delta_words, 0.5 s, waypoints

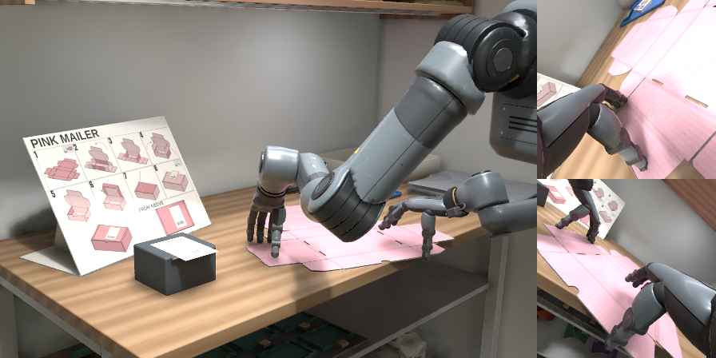R 314 461 1377, -29 93 24, -64 -37 67, 96, tips 17 -14 122, 29 106 123, 6 107 125, -18 107 121. L 10 473 1362, -5 100 -7, 18 -6 -98, 96, tips 17 13 122, 29 -107 123, 6 -108 124, -18 -107 121. Base. Camera 1292, 0 23 97, 100 -1 0

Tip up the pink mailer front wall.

R right 27 up 1 away 21 tipaway 0t501502501i500500500m500500500r500500500 L right 29 up 6 near 18 ccw 6i500501500m500503501 B500500500
